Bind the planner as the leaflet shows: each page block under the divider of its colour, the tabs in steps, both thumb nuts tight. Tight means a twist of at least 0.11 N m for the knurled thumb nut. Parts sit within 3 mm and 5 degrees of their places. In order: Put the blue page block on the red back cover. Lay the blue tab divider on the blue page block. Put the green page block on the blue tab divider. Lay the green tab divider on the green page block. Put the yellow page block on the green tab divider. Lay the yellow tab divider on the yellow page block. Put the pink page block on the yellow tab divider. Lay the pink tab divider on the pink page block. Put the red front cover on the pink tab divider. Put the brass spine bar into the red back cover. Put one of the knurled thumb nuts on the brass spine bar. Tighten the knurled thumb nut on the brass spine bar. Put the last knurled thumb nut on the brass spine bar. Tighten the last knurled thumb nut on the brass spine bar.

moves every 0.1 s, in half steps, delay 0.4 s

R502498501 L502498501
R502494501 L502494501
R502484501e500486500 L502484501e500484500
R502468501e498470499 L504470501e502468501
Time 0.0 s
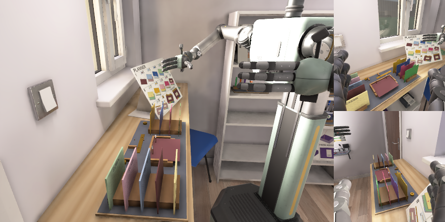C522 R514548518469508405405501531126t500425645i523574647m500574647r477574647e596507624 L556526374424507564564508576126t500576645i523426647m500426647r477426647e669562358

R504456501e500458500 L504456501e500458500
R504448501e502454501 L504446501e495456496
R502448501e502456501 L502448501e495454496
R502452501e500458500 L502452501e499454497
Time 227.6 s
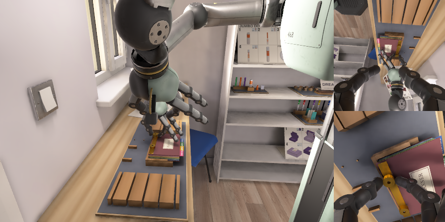C522 R490595425500600500598500481020t500480645i523597634m500518646r477595636e531487476 L495545358505582557400500509030t500525645i523397629m500477646r477398629e556478276

R502500501500456500500m500496500
R504498501500504500500t500504500m500497500
R503498503497550501500t500506498m500490496r500499500
R503498503497584501500t500514494i500497502m500478490r500494505
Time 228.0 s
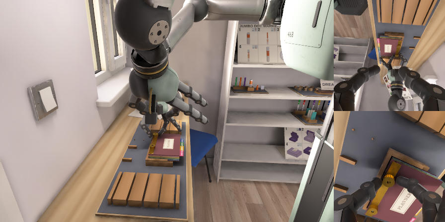C522 R489595426500600501584500554021t500479644i523600632m500518646r477598633e530480473 L495545358505582557400500509030t500525645i523397629m500477646r477398629e556478276

R501498503500602500500t500518491i500493506m500472485r500494505e498526506
R502498501500608500500t500517493i500491507m500476488r500494505
R503496499500610500500i500493505r500494505
R502496501498610499500i500495504r500493505
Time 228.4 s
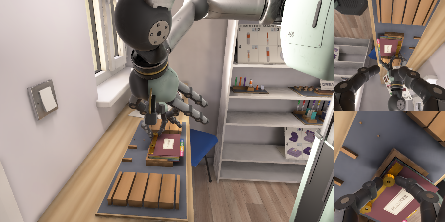C522 R490595425499600500590501543015t500481645i523602630m500515646r477601630e531483475 L495545357505582557400500509030t500525645i523397629m500477646r477398629e555478276

R501498503498604499500t500510496i500499501m500485494r500497502
R501498503500578500500t500502499i500502498m500497499r500502498
R502496501500544500500t500499500i500503498m500501500r500505496
R504498501500496500500
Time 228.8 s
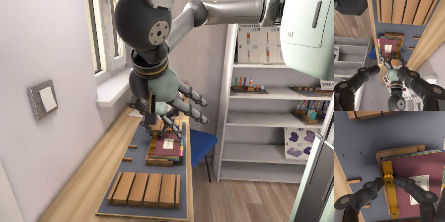C522 R489595425499600500593501463013t500483644i523592638m500514646r477594636e531490477 L495545358505582557400500509030t500525645i523397629m500477646r477398629e556478276

R504498501500452500500t500499500
R504498501500416500500t500499500m500500499e497472486
R504498501500396500500t500497500m500502500
R503498503502390501500
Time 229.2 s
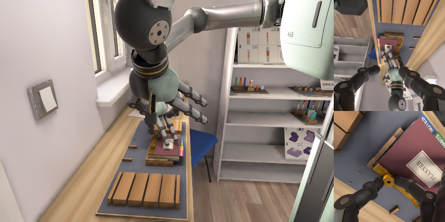C522 R489595425500600500566500425017t500481644i523592638m500516646r477595635e531493478 L495545358505582557400500509030t500525645i523397629m500477646r477398629e556478276

R503500503499392502500m500502500
R503498503499390502500t500499500i500504497m500503500r500503498
R503498503500400500500t500502500i500508493m500498500r500507495
R503498503500422500500t500504500i500508493m500497500
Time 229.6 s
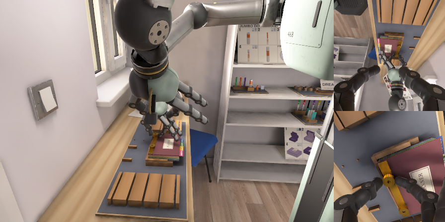C522 R489595425500600500598500480020t500479645i523594636m500517646r477596634e531486475 L495545358505582557400500509030t500525645i523397629m500477646r477398629e556478276

R503498503500456500500
R504498501500504500500t500504500m500497500
R502498501500550500500t500502499m500496499e498510499
R502498501500584500500t500513495i500500499m500480491r500497502
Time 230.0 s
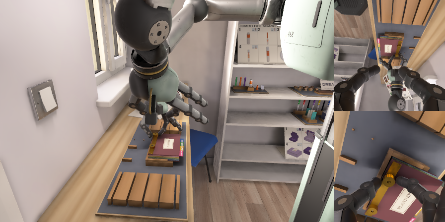C522 R489595426500600500584500555021t500479645i523598633m500518646r477601631e530481473 L495545358505582557400500509030t500525645i523397629m500477646r477398629e556478276

R502498501500602500500t500522489i500497503m500466481r500494505
R502498501500610500500t500523489i500494505m500466480r500494505
R501498503500610500500i500494505m500468482r500494505
R501498503499608502500t500521491i500494504m500470484r500494505
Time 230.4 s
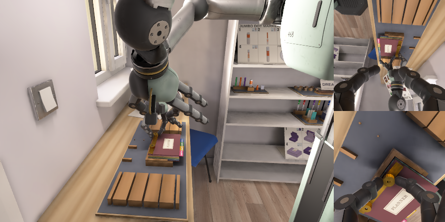C522 R489595425500600500590500543017t500481645i523600631m500516646r477603629e530482474 L495545358505582557400500509030t500525645i523397629m500477646r477398629e555478276

R503498503500602500500t500513495i500498502m500481491r500497502
R503496503498580499500t500502499i500503498m500496499r500502498
R503498503500552500500t500499500i500505497m500501500r500504497
R504498501500526500500r500504497
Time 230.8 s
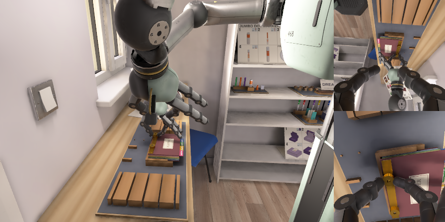C522 R489595425500600500593500463012t500483644i523594637m500513645r477596635e531490477 L495545357505582557400500509030t500525645i523397629m500477646r477398629e556478276

Rt500499500
R504498501m500500499
Rt500498499m500501499
R503498503500490500500m500502499e500492496
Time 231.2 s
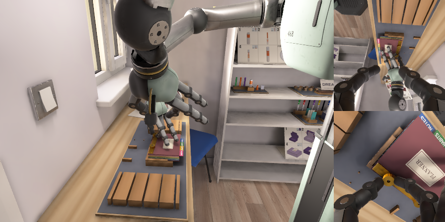C522 R489595425500600500562500421016t500481644i523595635m500515646r477597634e532494478 L495545358505582557400500509030t500525645i523397629m500477646r477398629e556478276

R503498503500470500500m500501500e498484493
R504498501499444502500
R504498501499416502500t500501501i500503497m500501501r500501499
R504498501500398500500t500500501i500505496m500503501r500503498
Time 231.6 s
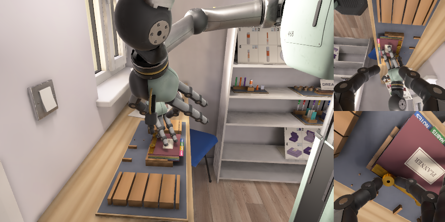C522 R489595425500600500562500421019t500479644i523594636m500516645r477598633e531493478 L495545358505582557400500509030t500525645i523397629m500477646r477398629e556478276

R503500503502390501500t500499501i500507494r500504497
R501500503502392501500m500503501
R503498503500390500500i500504497r500502498e497468480
R504498501500398500500t500502501i500505495m500498501
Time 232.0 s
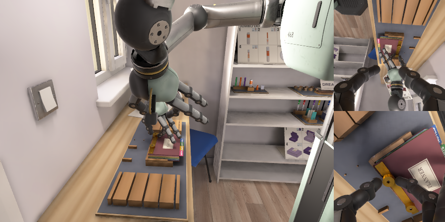C522 R490595425500600500592500461021t500479644i523594636m500518646r477598633e531488477 L495545358505582557400500509030t500525645i523397629m500477646r477398629e556478276

R503498503499420502500t500504500m500495500
R501498503499454502500t500504500i500503497
R501498503500506500500m500498500
R502498501500550500500t500505498i500499501m500491497r500502498
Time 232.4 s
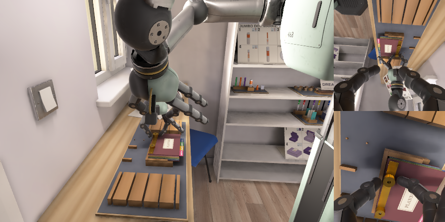C522 R489595426500600500592500540024t500478644i523599633m500520647r477601630e530482473 L495545358505582557400500509030t500525645i523397629m500477646r477398629e556478276

R504498501498584499500t500511496i500495504m500482493r500499501
R504498501498604499500t500517493i500494505m500474487r500496503
R501498503500608500500t500518492i500494505m500474486r500494505
R502498501500610500500t500519492i500494505m500474487r500493505e499528502
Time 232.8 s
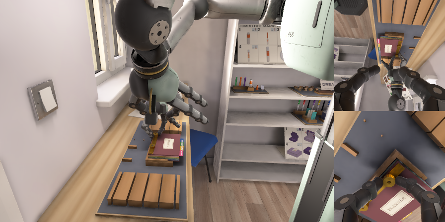C522 R489595426500600500583500556018t500481645i523602629m500517647r477600632e530482473 L495545358505582557400500509030t500525645i523397629m500477646r477398629e556478276

R502496501500612500500t500517493i500493505m500475488r500493505
R502496501500602500500t500511496i500497502m500485494r500498502
R502498501498580499500t500502499i500502498m500497499r500503498
R504498501498544499500t500499500i500505496m500500499r500505497
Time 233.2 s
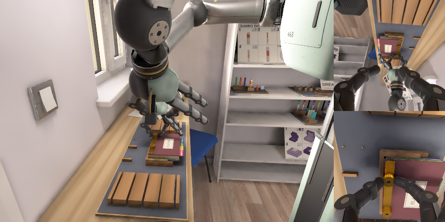C522 R489595425500600500599500484013t500483644i523596634m500514646r477595636e531488476 L495545358505582557400500509030t500525645i523397629m500477646r477398629e556478276

R504498501500496500500t500499500i500504497m500500499
R504498501502450501500t500499500m500500499
R504498501502416501500t500499500
R503498503499396502500t500497500m500502500e494470487
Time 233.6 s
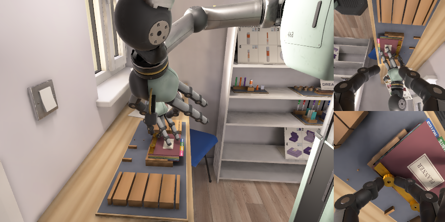C522 R489595425500600500567500426015t500482644i523593636m500515646r477593638e531493478 L495545358505582557400500509030t500525645i523397629m500477646r477398629e556478276

R503498503499392502500m500502500
R503498503500388500500
R503500503500390500500t500500499
R501498503500398500500t500502500i500506495m500499501r500509492
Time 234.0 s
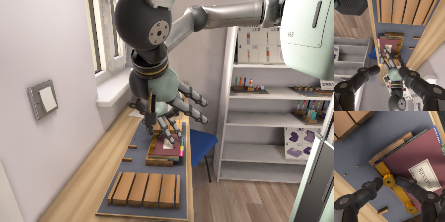C522 R490595425500600501592500460018t500480645i523596634m500516646r477594637e531489477 L495545357505582557400500509030t500525645i523397629m500477646r477398629e556478276

R503498503500420500500t500504501m500497501
R504498501499456502500t500503501r500508493
R504498501499504502500t500504500m500497500
R501498503500550500500t500503499m500494498
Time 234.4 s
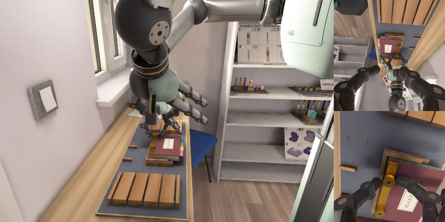C522 R489595426500600500591500541022t500478644i523596634m500518646r477594637e530482474 L495545358505582557400500509030t500525645i523397629m500477646r477398629e555478276

R501498503500584500500t500507497i500497503m500486495r500500499e498522506
R502498501500602500500t500509496i500494505m500483493r500496503
R502498501498610499500t500510496m500483493r500494505
R502496501498612499500t500510496i500494505m500482492r500495504
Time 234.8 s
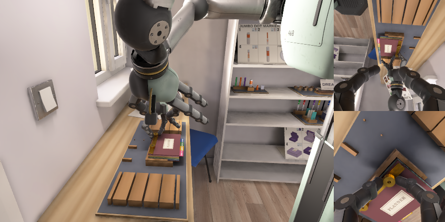C522 R490595425500600500583500556017t500481645i523602629m500516647r477599632e530482474 L495545358505582557400500509030t500525645i523397629m500477646r477398629e555478276

R502498501500610500500t500512495i500494505m500481491r500497502
R502498501500602500500t500507497i500497502m500489495r500499501e502526501
R502496501500580500500t500501500i500502499m500498500r500501499
R502496501500544500500t500499500i500504497m500501500
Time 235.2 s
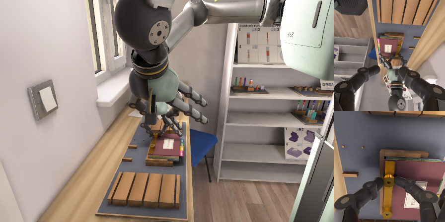C522 R489595425500600500599500483014t500482644i523597634m500514646r477593638e531489477 L495545358505582557400500509030t500525645i523397629m500477646r477398629e556478276

R504498501500496500500r500502499
R504498501500450500500t500499500i500503497m500501500r500501500
R504498501500416500500t500499500i500502498m500501500
R503498503500396500500t500497500i500502498m500503500r500500501e497472486
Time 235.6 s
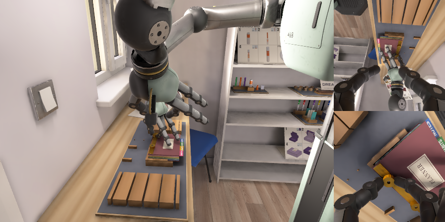C522 R489595425500600501567501426016t500482645i523595635m500515647r477591639e531493478 L495545358505582557400500509030t500525645i523397629m500477646r477398629e556478276

R503500503500392500500t500496500i500503497r500501500
R503498503499390502500m500503500
R503498503499390502500t500499500i500506495m500503500r500507495
R503498503500398500500t500503500i500509493m500497500r500511491e498470478
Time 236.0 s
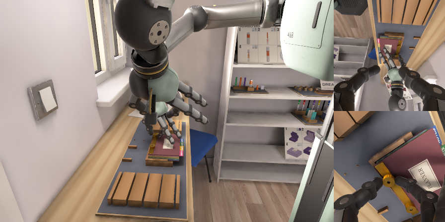C522 R489595425500600500592500460019t500480645i523595636m500517647r477592638e531489476 L495545358505582557400500509030t500525645i523397629m500477646r477398629e556478276

R504498501500420500500t500505500m500495500
R503498503500456500500t500505500
R504500501500506500500t500505500r500503497
R502498501500550500500t500504499m500494498r500502498
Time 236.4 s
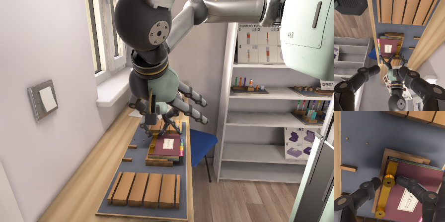C522 R489595426500600500591500541025t500477645i523595636m500520647r477595635e530482474 L495545358505582557400500509030t500525645i523397629m500477646r477398629e556478276

R501498503500584500500t500509496i500496503m500484493r500499501
R503498503500604500500t500512495i500494505m500479491r500496504
R503498503500610500500t500512495i500494505m500480491r500493505
R502498501500610500500t500514494i500494505m500478490r500493505
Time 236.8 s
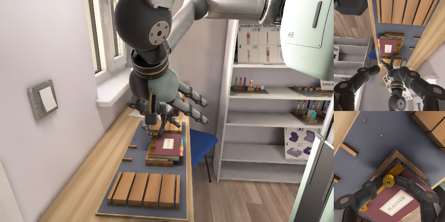C522 R489595425500600500582500557017t500481645i523602629m500516647r477600632e530482473 L495545357505582557400500509030t500525645i523397629m500477646r477398629e556478276

R502496501500608500500i500494505m500479491r500493505e503524503
R502496501500602500500t500508497i500497502m500487495r500498502
R502498501499580502500t500501499i500502498m500498499r500502498
R502498501497544501500t500499500i500504497m500501500r500504497
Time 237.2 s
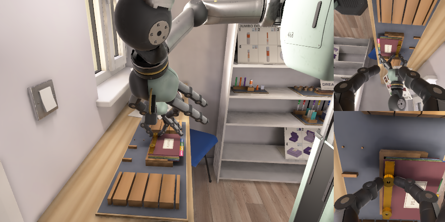C522 R490595425500600500599500483014t500482644i523597634m500514646r477594636e531489477 L495545358505582557400500509030t500525645i523397629m500477646r477398629e556478276

R503498503500496500500t500499500i500502498
R503498503500452500500t500499500r500502498
R504498501500416500500t500499500i500503497m500500499
R504498501500396500500t500496500i500504497m500503499r500502498
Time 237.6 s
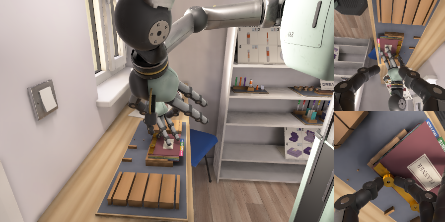C522 R489595425499600500567501426015t500481644i523592638m500515646r477592638e531493478 L495545358505582557400500509030t500525645i523397629m500477646r477398629e556478276

R504498501502392501500r500502499e495468479
R503498503499390502500t500498500
R503498503499390502500i500502498m500503501r500511492
R503498503500400500500t500502500i500505496m500499501r500513490
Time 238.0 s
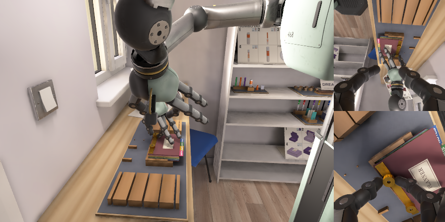C522 R489595425500600500592500461018t500480645i523595635m500516646r477589640e531489477 L495545358505582557400500509030t500525645i523397629m500477646r477398629e556478276

R503498503500422500500t500504500m500497501
R501498503500456500500t500504500m500496500
R502500501500504500500t500504500i500501499m500496500
R502498501500550500500t500502500m500499500
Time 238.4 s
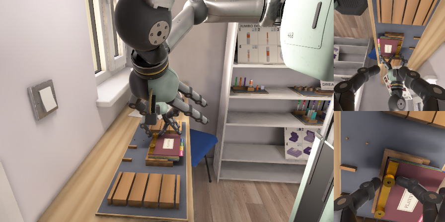C522 R490595426500600500591500541024t500477645i523598633m500519646r477594636e530482474 L495545358505582557400500509030t500525645i523397629m500477646r477398629e556479276

R504498501500584500500t500505498i500499501m500489496r500501499e498520506
R504498501500602500500t500513495i500497503m500477490r500498502
R501498503500608500500t500520491i500494505m500469483r500495504
R501498503500610500500t500519491i500492506m500473485r500493506
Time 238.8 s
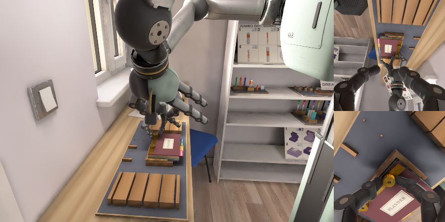C522 R489595426500600500583500556018t500481645i523602630m500517647r477601631e530483474 L495545358505582557400500509030t500525645i523397629m500477646r477398629e556479276

R501498503499612502500t500519492i500493505m500474487r500493506
R501498503499602502500t500511496i500498501m500484493r500498502
R502498501498580499500t500502499i500504497m500497499r500503498
R502498501498554499500t500499500m500501500r500505496
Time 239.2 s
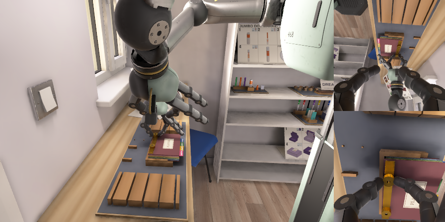C522 R490595425500600500599500484013t500482644i523598633m500513646r477597634e531489476 L495545358505582557400500509030t500525645i523397629m500477646r477398629e556478276

R504498501500526500500t500499500i500504497
Rt500499500
Rt500499500m500500499
Rt500497500m500502500
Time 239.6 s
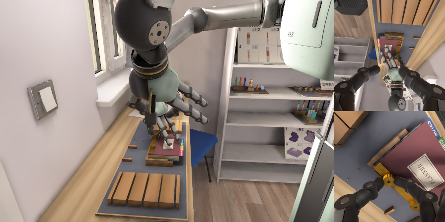C522 R489595425500600500566500425015t500482644i523595635m500515646r477595636e532494478 L495545358505582557400500509030t500525645i523397629m500477646r477398629e556478276

Rt500497500m500503500
R501498503500490500500m500502500
R501498503500468500500t500499500i500502499m500503500r500503497e497486490
R502498501500440500500i500503497r500504496
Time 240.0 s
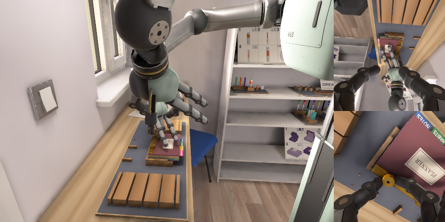C522 R489595425500600500561500421019t500480644i523598633m500516646r477596635e532494478 L495545358505582557400500509030t500525645i523397629m500477646r477398629e556478276

R504498501500414500500i500504497m500502500
R504498501499398502500r500506495
R503498503499392502500i500502498
R503498503500390500500m500501500r500506495
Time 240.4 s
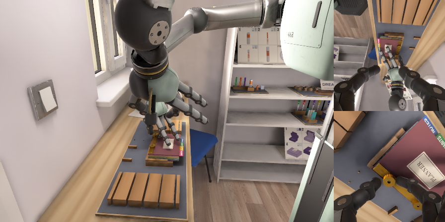C522 R489595425500600500579500438024t500478645i523599632m500519646r477596635e531492477 L495545358505582557400500509030t500525645i523397629m500477646r477398629e556478276

R503500503502390501500e496470477
R503498503501402503500t500502501i500501499m500498501r500502498
R503498503499424502500t500504500m500496500
R503498503500460500500t500504500m500496500
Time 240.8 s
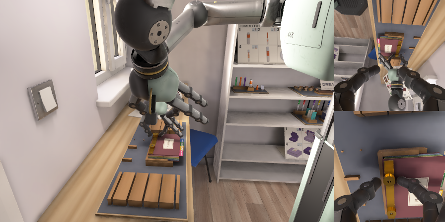C522 R489595425500600500599500514025t500478645i523602630m500520646r477601631e531486475 L495545358505582557400500509030t500525645i523397629m500477646r477398629e556478276

R501498503500510500500t500505500m500495500
R502498501498552499500t500506498i500499501m500490497r500501499
R504500501498586499500t500515494i500496504m500477490r500499501
R502498501500606500500t500522489i500494505m500467481r500496504e500526504
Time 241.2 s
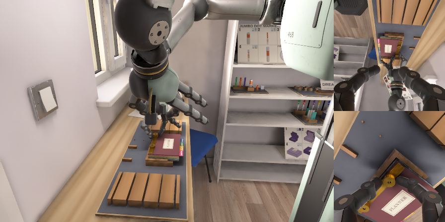C522 R489595426499600500577500564020t500480645i523602629m500518646r477601631e530481473 L495545357505582557400500509030t500525645i523397629m500477646r477398629e556478276

R502498501500608500500t500519491i500494505m500471485r500493505
R502498501500608500500t500519492i500494505m500473486r500493506
R502498501498610499500t500518492i500494505m500474487r500493505
R502496501498600499500t500510496i500497502m500485494r500498501
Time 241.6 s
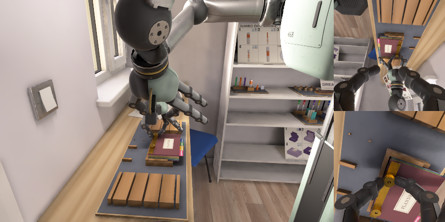C522 R489595426500600500599500511013t500483644i523600632m500514646r477599633e531485475 L495545358505582557400500509030t500525645i523397629m500477646r477398629e556478276

R502496501500578500500t500501500i500502498m500498500r500503498
R502498501500538500500t500499500m500501500
R504498501500490500500i500505497
R504498501500446500500t500499499m500500499r500501499
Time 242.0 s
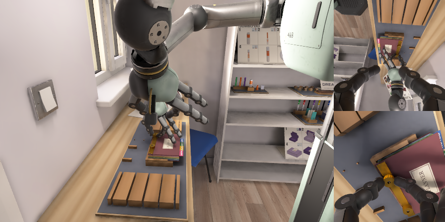C522 R489595425500600500577500436013t500483644i523593637m500514646r477591639e531492478 L495545358505582557400500509030t500525645i523397629m500477646r477398629e556479276

R504498501500414500500i500504497m500500499e497472486
R504498501499398502500t500498500m500502500
R504498501499390502500t500498500m500502500
R505500504502392501500
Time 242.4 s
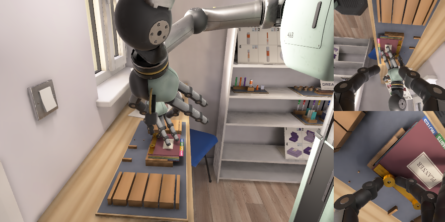C522 R489595425500600500579500438017t500481644i523594636m500516646r477595636e531492478 L495545358505582557400500509030t500525645i523397629m500477646r477398629e556479276

R502498505502390501500i500501499
R501498503500400500500t500502501i500506495m500498501r500507494
R501498503500424500500t500503501m500497501
R503498503500458500500t500504501m500496501
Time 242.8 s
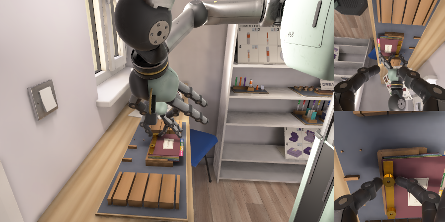C522 R489595425500600500599500513021t500479644i523597634m500518646r477595635e531486475 L495545358505582557400500509030t500525645i523397629m500477646r477398629e556478276

R504498501499508502500t500501500m500499500
R504498501499554502500t500507497i500500499m500488495r500499501
R504500501498588499500t500512495i500496503m500480491r500494505e499524508
R501498503498604499500t500514494i500493506m500479490
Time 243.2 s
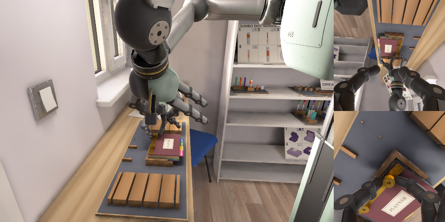C522 R489595426500600500577500564018t500481645i523601631m500517647r477601630e530481473 L495545357505582557400500509030t500525645i523397629m500477646r477398629e556478276

R501498503500608500500t500515494i500493505m500479491r500494505
R501498503500610500500i500495504m500479490r500494505
R501496503500610500500t500515494i500496503r500493505
R501496503498598499500t500508497i500499501m500488495r500497502
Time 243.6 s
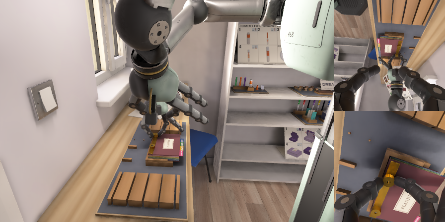C522 R489595425500600500599500512014t500482644i523596635m500514646r477598633e531486476 L495545358505582557400500509030t500525645i523397629m500477646r477398629e556478276

R502498501498576499500t500501500i500502499m500499500r500503498
R504498501500540500500t500499500m500501500
R504498501500490500500t500499500r500504497e497492490
R504498501500446500500t500499500
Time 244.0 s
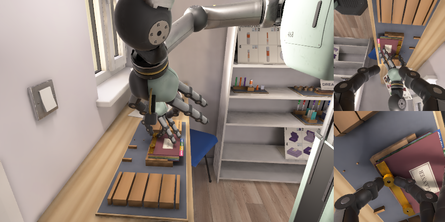C522 R489595425500600500578500437014t500482644i523591639m500514646r477591638e531493478 L495545358505582557400500509030t500525645i523397629m500477646r477398629e556478276

R504498501502414501500t500499500m500501500
R504498501502396501500t500497500m500502500
R503498503500392500500t500497499
R503500503499390502500i500502498m500502500
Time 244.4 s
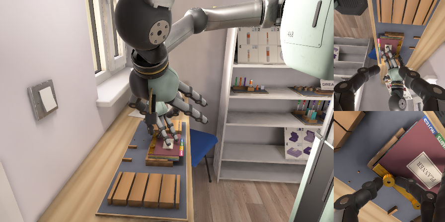C522 R489595425500600500578500437018t500480645i523592638m500516646r477596635e531492478 L495545358505582557400500509030t500525645i523397629m500477646r477398629e556478276

R503498503499390502500t500499500i500505496m500503500r500503497e497466484
R503498503500402500500t500503500i500511491m500497500r500507494
R502498501500422500500
R504498501500462500500t500504500
